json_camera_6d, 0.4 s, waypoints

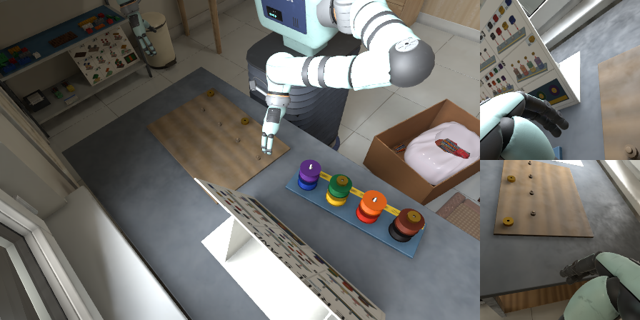R -320 -439 1111, 36 26 90, 5 96 -29, 81, tips 13 -10 103, 18 89 104, 3 90 105. L 84 -47 853, 7 60 80, 22 -79 58, 39, tips 13 -13 104, 20 -65 105, 6 -65 105. Base. Camera 1500, -7 -60 -80
{"right": {"position": [-0.320, -0.439, 1.111], "rotation": [0.930, -0.149, -0.335, 0.047, 0.955, -0.292], "gripper": 0.081, "thumb": [0.013, -0.010, 0.103], "index": [0.018, 0.089, 0.104], "middle": [0.003, 0.090, 0.105]}, "left": {"position": [0.084, -0.047, 0.853], "rotation": [-0.972, -0.140, 0.188, 0.225, -0.785, 0.577], "gripper": 0.039, "thumb": [0.013, -0.013, 0.104], "index": [0.020, -0.065, 0.105], "middle": [0.006, -0.065, 0.105]}, "base": [0.000, 0.000, 0.000]}

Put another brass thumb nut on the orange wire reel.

{"right": {"position": [-0.321, -0.440, 1.112], "rotation": [0.930, -0.149, -0.336, 0.047, 0.955, -0.293], "gripper": 0.081, "thumb": [0.013, -0.010, 0.103], "index": [0.018, 0.089, 0.104], "middle": [0.003, 0.090, 0.105]}, "left": {"position": [0.019, -0.141, 0.967], "rotation": [-0.977, -0.123, 0.176, 0.204, -0.790, 0.578], "gripper": 0.039, "thumb": [0.013, -0.013, 0.104], "index": [0.020, -0.065, 0.105], "middle": [0.006, -0.065, 0.105]}, "base": [0.000, 0.000, 0.000]}
